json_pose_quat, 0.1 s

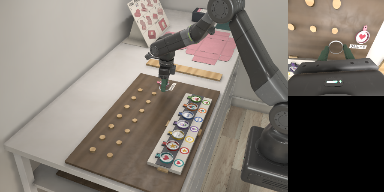R 593 -224 70, 0 0 -100, 15 -99 0, 48. Base. Camera 223 1006 886, 30 -77 -56, -93 -37 2
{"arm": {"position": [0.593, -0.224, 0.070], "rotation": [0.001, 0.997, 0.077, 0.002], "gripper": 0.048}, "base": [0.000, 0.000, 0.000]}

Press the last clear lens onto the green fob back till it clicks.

{"arm": {"position": [0.539, -0.225, 0.071], "rotation": [0.001, 0.997, 0.077, 0.000], "gripper": 0.038}}
